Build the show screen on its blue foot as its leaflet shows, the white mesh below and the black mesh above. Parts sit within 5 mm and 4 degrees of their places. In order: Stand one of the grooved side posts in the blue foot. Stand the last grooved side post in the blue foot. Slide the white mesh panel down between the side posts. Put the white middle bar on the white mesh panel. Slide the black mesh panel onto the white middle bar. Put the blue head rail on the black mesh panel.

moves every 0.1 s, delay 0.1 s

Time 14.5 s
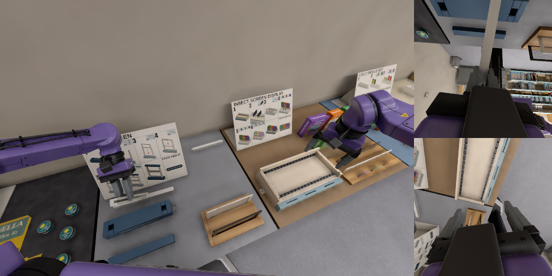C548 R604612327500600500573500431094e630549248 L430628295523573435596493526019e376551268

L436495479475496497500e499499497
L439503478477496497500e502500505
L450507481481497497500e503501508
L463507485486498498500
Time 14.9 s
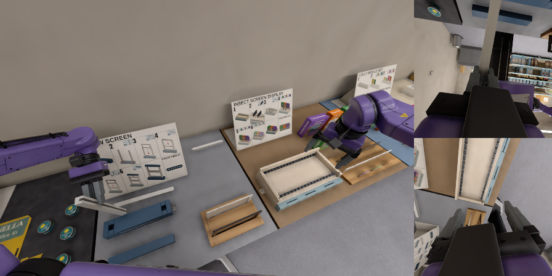C548 R604612327500600500573500431094e630549248 L410625289530552420594497533019e375551265

L478505490491499499500
L489502495
hold
hold
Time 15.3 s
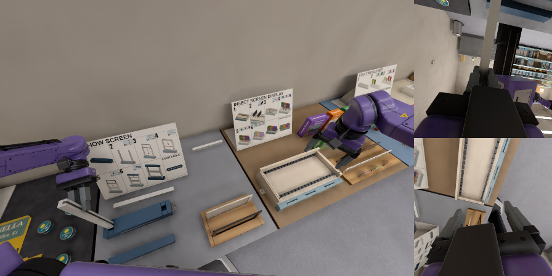C548 R604612327500600500573500431094e630549248 L401627285532541414594499535019e376551268

hold
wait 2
L500500499
L500502499500500501500
L500503499
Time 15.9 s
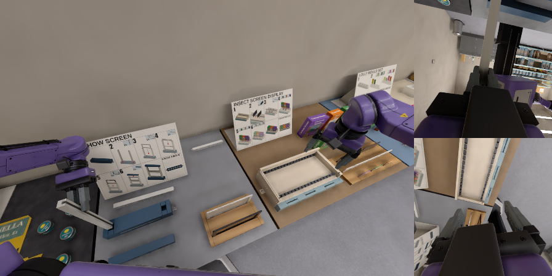C548 R604612327500600500573500431094e630549248 L400627285532541414594500535019e376551268

L500505499
L500505499
L500505500
L500505500
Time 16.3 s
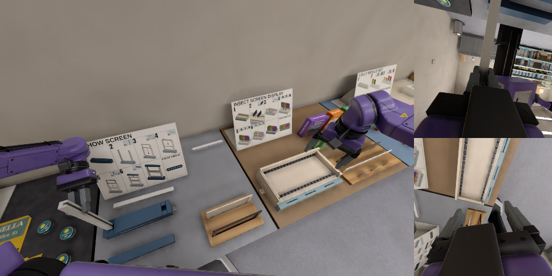C548 R604612327500600500573500431094e630549248 L400628285532541414594501535019e376552268

L500506500
L500506500
L500507500
L500508500
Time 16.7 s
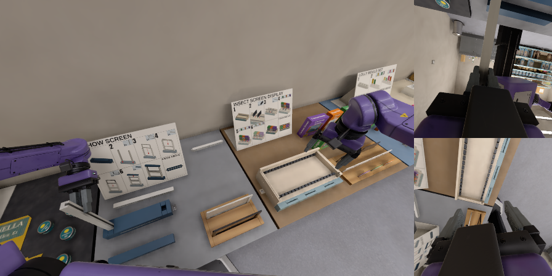C548 R604612327500600500573500431094e630549248 L400630285532541414594500535019e375553269

L500507500
L499507500
L499507500
L500507499
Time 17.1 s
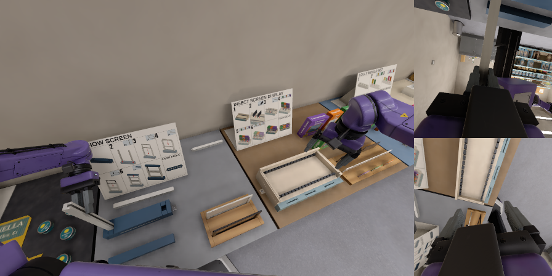C548 R604612327500600500573500431094e630549248 L400633285532541414594500535019e376555270

L500507500e499507501
L500507500
L499507500
L499507500
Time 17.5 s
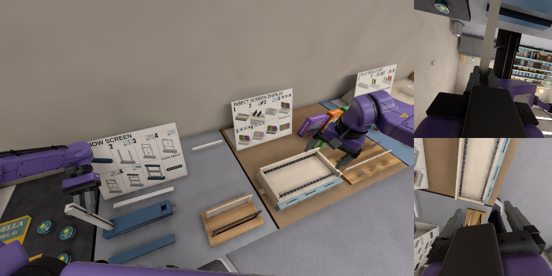C548 R604612327500600500573500431094e630549248 L400635285532541414594500535019e375556270

L500507500
L500506500
L500505500
L500504500
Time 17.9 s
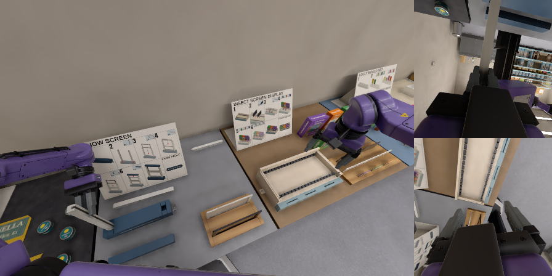C548 R604612327500600500573500431094e630549248 L400637285532541414594500535019e375558271

L500504500
L500500499
L499500499
hold
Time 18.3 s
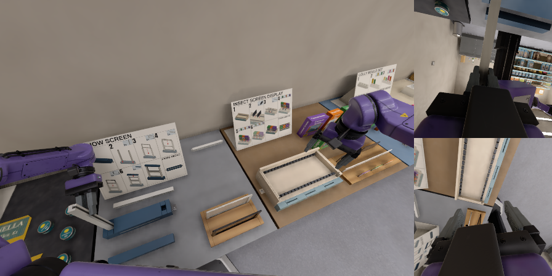C548 R604612327500600500573500431094e629549248 L400637285532541414594500535019e375558272

hold
hold
hold
L500500500500500501533
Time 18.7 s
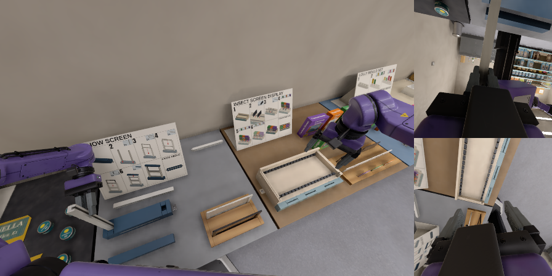C548 R604612327500600500573500431094e630549248 L400637285532541414594500535019e375558271

hold
hold
hold
L500499500
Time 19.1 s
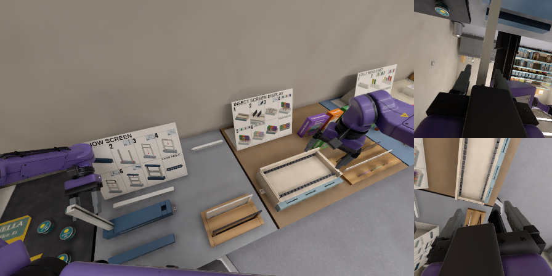C548 R604612327500600500573500431094e630549248 L400637285532541414594501535052e376558271

hold
L499498502
L498497505
L495494512
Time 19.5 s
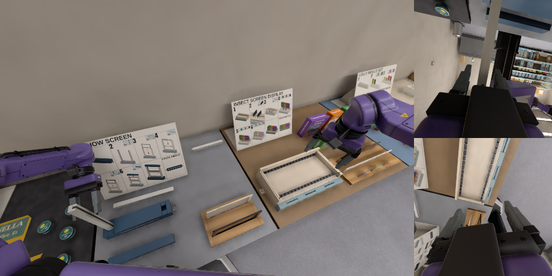C548 R604612327500600500573500431094e630549248 L400637285532541414594501535052e376558271

L492491521
L491489525
L492490523
L495493516
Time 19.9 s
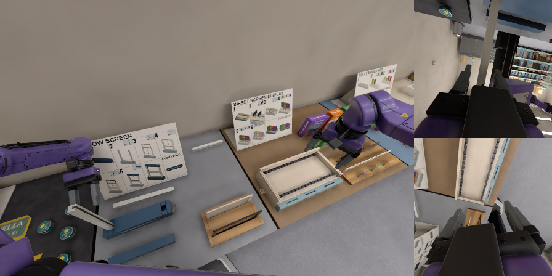C548 R604612327500600500573500431094e630549248 L397634293532541414594501535052e380555277

L497496508
hold
hold
hold
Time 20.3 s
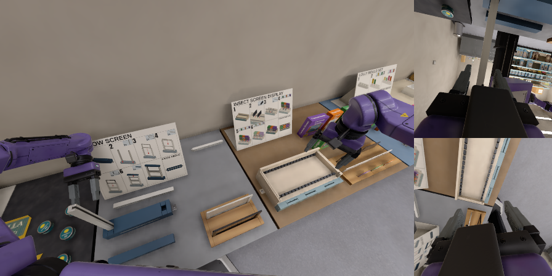C548 R604612327500600500573500431094e630549248 L397633295532541414594501535052e381555279

hold
L500500502502502499500
L500501503504503499500
L500502507509506498500e493504491
L500503510514508496500
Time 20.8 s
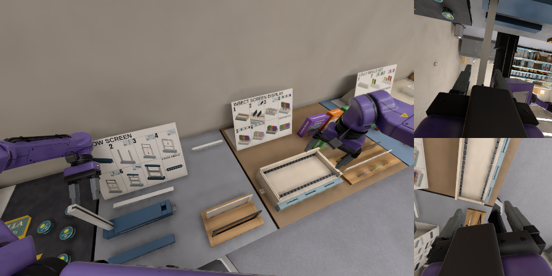C548 R604612327500600500573500431094e630549248 L397633296530544415595498532052e380555278

L500506512517511495500
L500509513519512495500
L500512513520512495500
L500513514520512494500
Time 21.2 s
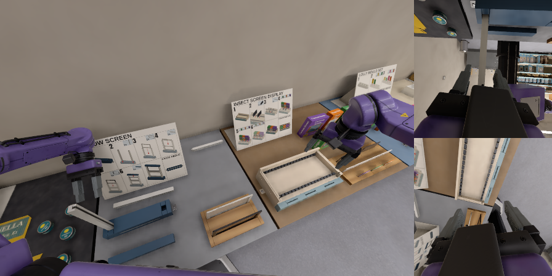C548 R604612327500600500573500431094e630549248 L397635299523557421597489520052e378556274

L499514514520512494500
L499515514520512494500
L500515514521513494500
L500515514521513494500
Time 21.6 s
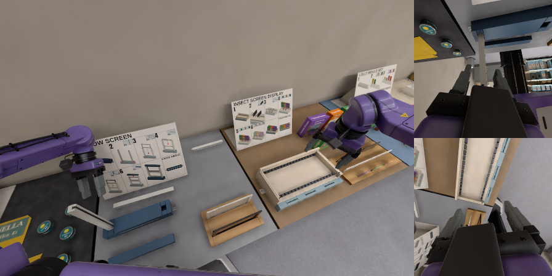C548 R604612327500600500573500431094e630549248 L396640304517574434598479501052e373561267

L500514514521512494500
L500514514520512494500
L501514513520512494500
L501514511520513494500
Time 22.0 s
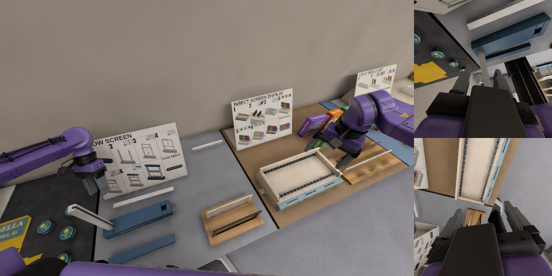C548 R604612327500600500573500431094e630549248 L397645309514586450595474482052e370565261

L502513509519513493500
L503513506519513492500
L503513503518514491500
L503513501518514491500
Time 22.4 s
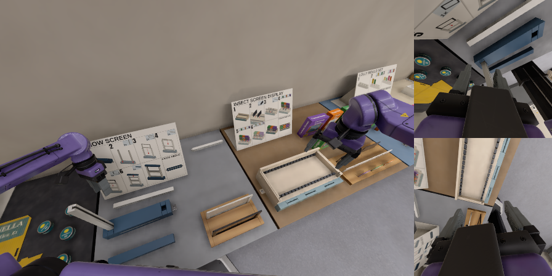C548 R604612327500600500573500431094e630549248 L397649311516593467588472463052e368571252

L503513501517514490500
L504513501517514490500
L504512500517514490500e500520469
L504512500517514491500e502522469
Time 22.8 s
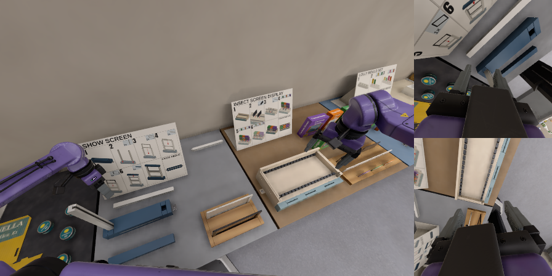C548 R604612327500600500573500431094e630549248 L398653311522596481579471446052e367577245

L504512499517514491500e504523470
L504512500517514490500e505523470
L505514500517514490500e507524472
L505516500517514490500
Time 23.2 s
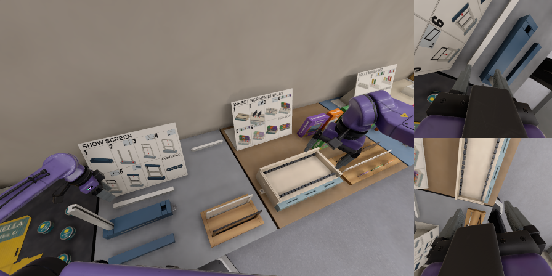C548 R604612327500600500573500431094e630549248 L400657311530595495566475429052e368584235

L506519501517514491500
L506522502518514491500
L506526503517514490500
L506529503517514490500e513529487
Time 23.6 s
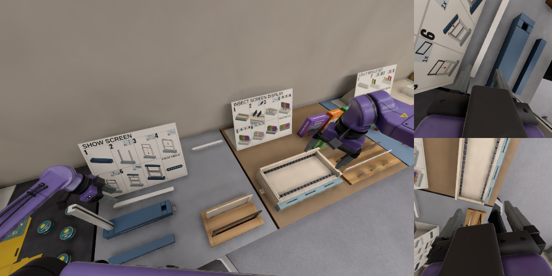C548 R604612327500600500573500431094e630549248 L401663312541591507551484416052e371592227

L506529503517514490500e515531490
L507528503516513491500e516531491
L506522503513511493500
L505516502510507495500
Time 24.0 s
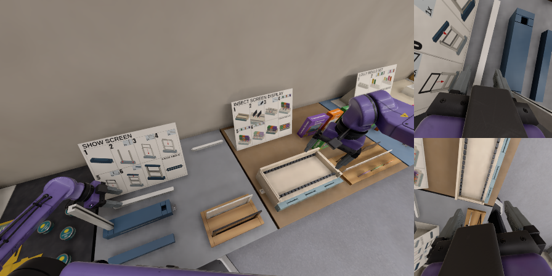C548 R604612327500600500573500431094e630549248 L403673313552584516536495407052e375601224

L503509501506504498500
hold
hold
L500500500500500500500
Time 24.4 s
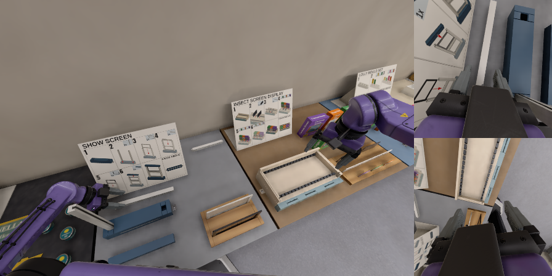C548 R604612327500600500573500431094e630549248 L404676313556581518531500405052e378606223

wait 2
L500504500
L500510500
L500517500
L501521500e506511504
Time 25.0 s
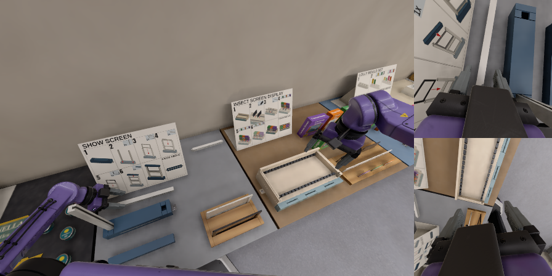C548 R604612327500600500573500431094e630549248 L405678313556581518531500405052e378607224

L500522500e506512503
L501519500e506511503
L500515499
L500510499
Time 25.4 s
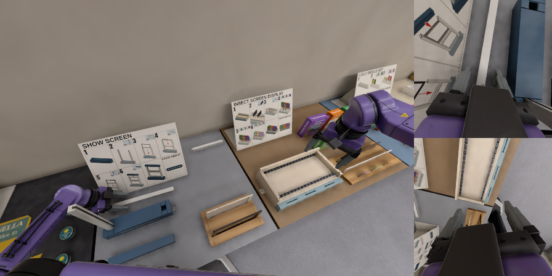C548 R604612327500600500573500431094e630549248 L405685313556581518531500405052e380610225

hold
hold
hold
hold
L500500501500500500460
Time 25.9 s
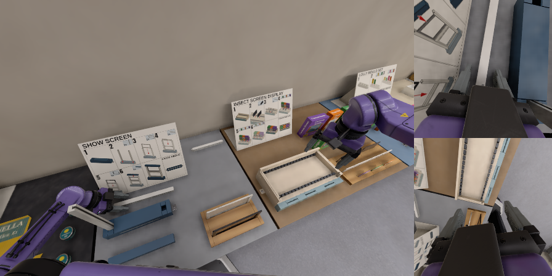C548 R604612327500600500573500431094e630549248 L405686313556581518531500405052e380611225

L500500501500500500460
L500500500500500500460
L500500500500500500478
hold
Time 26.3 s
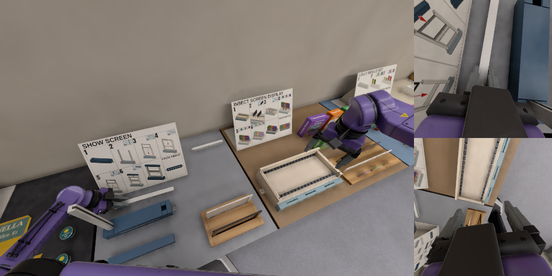C548 R604612327500600500573500431094e630549248 L405686313556581518531500405019e380611225

hold
L500498500
L500495500
L500487500
L500477500e495490495
L500471500e494488494
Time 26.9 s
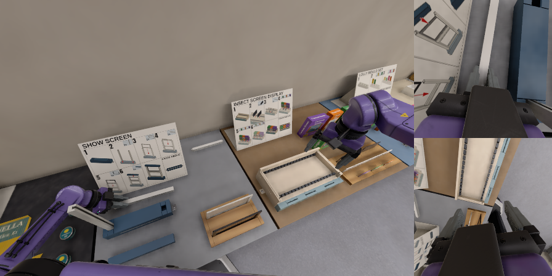C548 R604612327500600500573500431094e630549248 L405684313555581518531500405019e379609224

L500472500
L500479499
L500488500
L501494500
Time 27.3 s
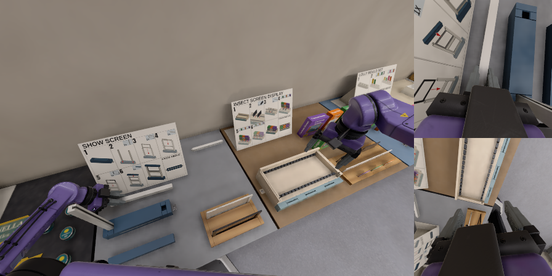C548 R604612327500600500573500431094e630549248 L405676313555581518531500405019e378605223

hold
hold
hold
L500496501499500502500
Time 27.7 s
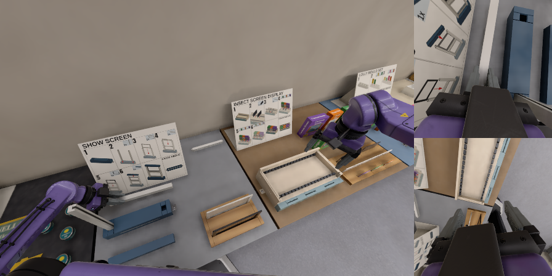C548 R604612327500600500573500431094e630549248 L405675313555581518531500405019e377605223

L500490502498500505500
L500480504497500510500
L501471505495500514500e486475510
L502463507494500518500e484470516
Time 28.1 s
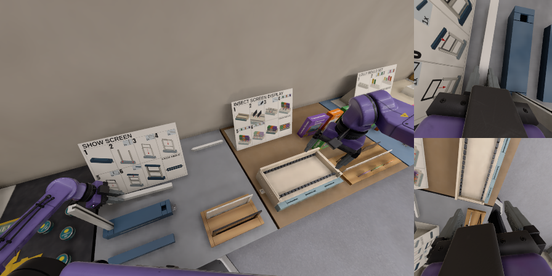C548 R604612327500600500573500431094e630549248 L405671314550585516531500405019e376602224

L503459507492500521500e484468522
L506458506492500522500e484463527
L510459504492500522500e486462532
L515460502492500522500e488461536
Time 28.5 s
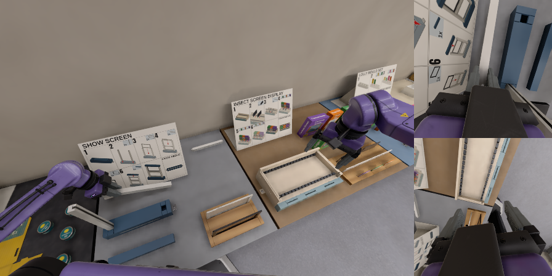C548 R604612327500600500573500431094e630549248 L406658316528596509532500405019e371592230

L520461500492500522500
L524462498492500522500
L527463496492500522500
L529463495492500522500
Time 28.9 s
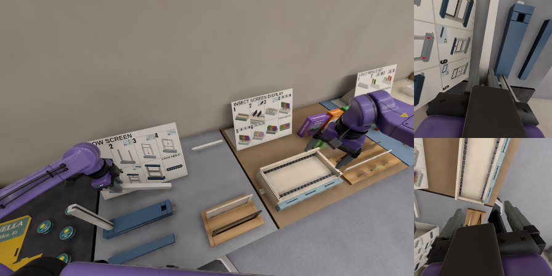C548 R604612327500600500573500431094e630549248 L412646316503600500532499405019e367579243

L530463495492500522500
L531463495492500522500
L532464495492500522500
L534465494492499522500
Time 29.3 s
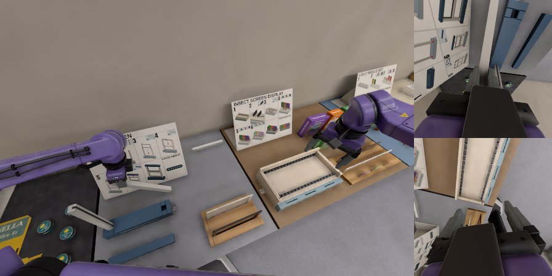C548 R604612327500600500573500431094e630549248 L422634314478597491532499405019e372560263

L535466494492499522500
L536468494492499522500
L537470494493499523500
L538476492493499523500
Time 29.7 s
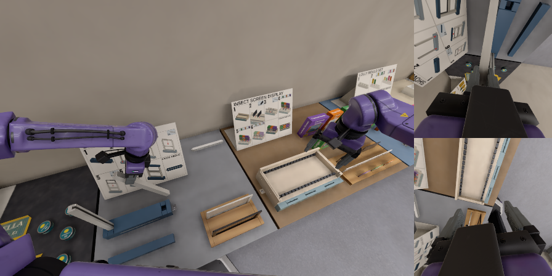C548 R604612327500600500573500431094e630549248 L433623312454587483532499405019e390540282

L538483489493499523500e584471533
L538493485493499522500e584485529
L537501483493499521500e581495525
L530506485495499517500
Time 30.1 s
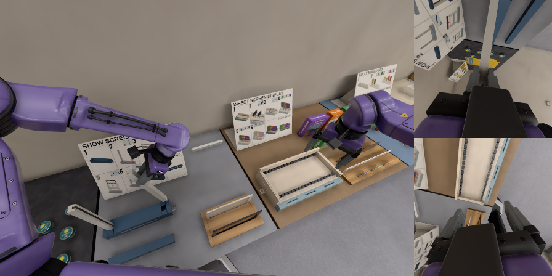C548 R604612327500600500573500431094e630549248 L445618308433571476534500406019e417528293

L523506488496499512500
L513504493
L506502496499500503500
hold
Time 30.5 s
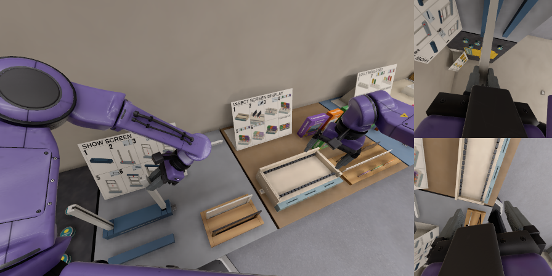C548 R604612327500600500573500431094e630549248 L452620305425560473534500406019e435529298

hold
hold
L500500500
hold
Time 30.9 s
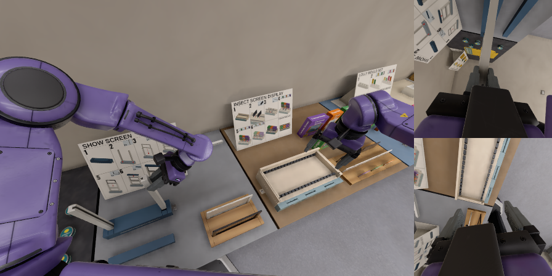C548 R604612327500600500573500431094e630549248 L452620305424559473534501406019e437529298

hold
L499501500499499501500
L499502500
L500503500
L500504500
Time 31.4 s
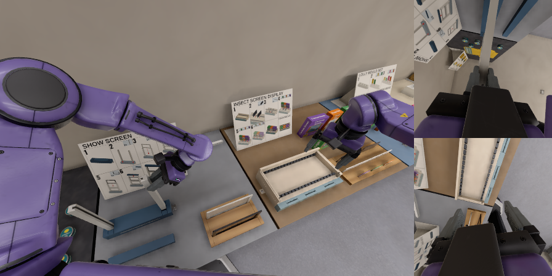C548 R604612327500600500573500431094e630549248 L452620305424559472535500406019e438530299

L500505500
L500505499
L500506499
L500506500
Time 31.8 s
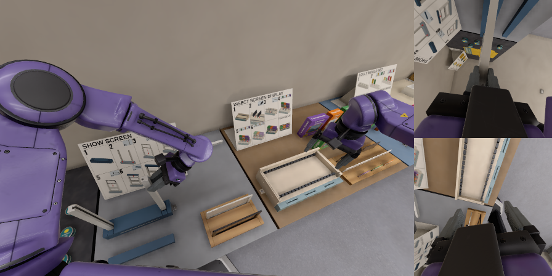C548 R604612327500600500573500431094e630549248 L452622305424558472535500406019e438531299

L500507500
L500507500
L500507500
L500507500
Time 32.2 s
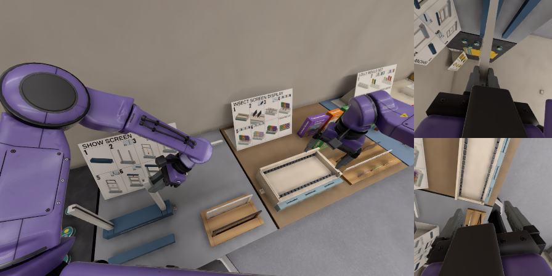C548 R604612327500600500573500431094e630549248 L452624305424558472535500406019e439532301

L500507500
L500507500
L500507500
L500507500e498508504
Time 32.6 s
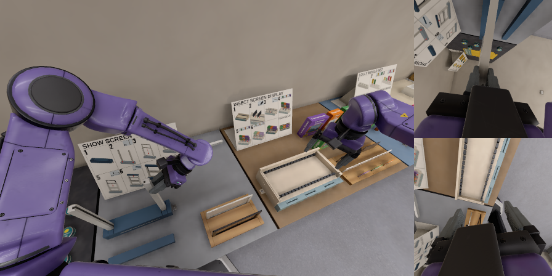C548 R604612327500600500573500431094e630549248 L452627305424558472535500406019e439534302

L500507500
L500507500
L499507500
L500506500
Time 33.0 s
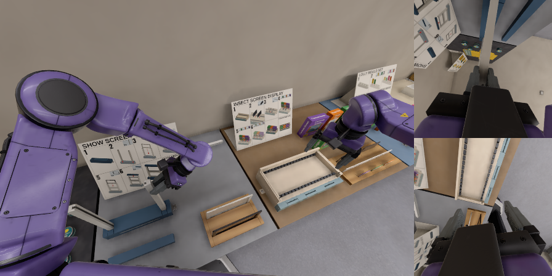C548 R604612327500600500573500431094e630549248 L452629305424558472535500406019e439536303

L500505500
L500504500
L500504500
L499505499
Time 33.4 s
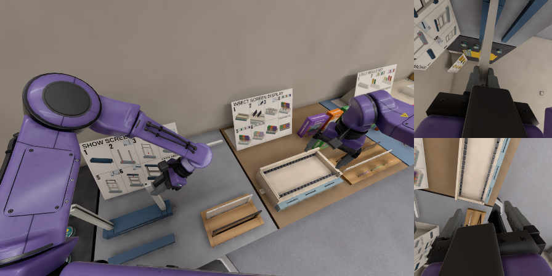C548 R604612327500600500573500431094e630549248 L452630305424558472535500406019e439537303

L499500500
hold
hold
hold
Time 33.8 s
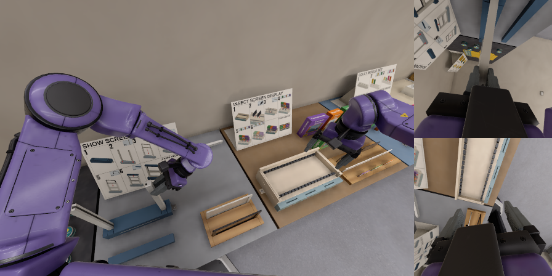C548 R604612327500600500573500431094e630549248 L452630305424558472535500406019e439537303

hold
hold
L500500500500500500533
hold
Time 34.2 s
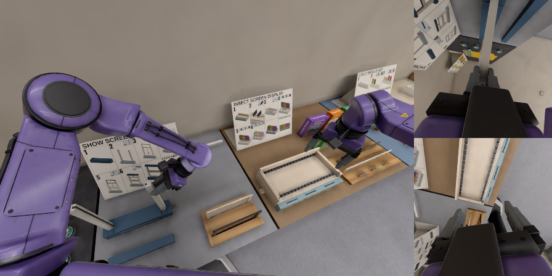C548 R604612327500600500573500431094e630549248 L452630305424558472535500406022e439537303

hold
hold
hold
L500499499
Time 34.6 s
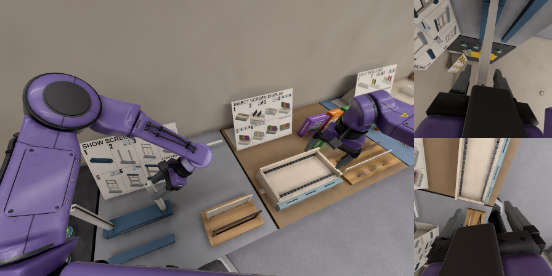C548 R604612327500600500573500431094e630549248 L452630305424558472535500406052e439537303

L500499500
L503497501
L508493503
L516486506
